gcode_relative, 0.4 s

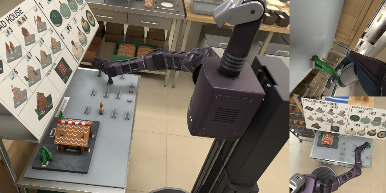R 547 -581 88, 0 -93 -38, 100 0 0, 5, tips 13 27 103, 14 51 105, 5 37 62, -8 34 55, -18 33 49. Base. Camera 309 603 855, -3 -77 -63, -99 -5 11

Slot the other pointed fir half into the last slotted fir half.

G91 G1 X0.4 Y-0.5 Z-0.1 A0.0 B0.0 C0.0 S0.0
M100 (thumb) -0.4 6.5 0.0
M100 (index) 0.3 -6.9 0.2
M100 (middle) -0.1 -0.1 1.0
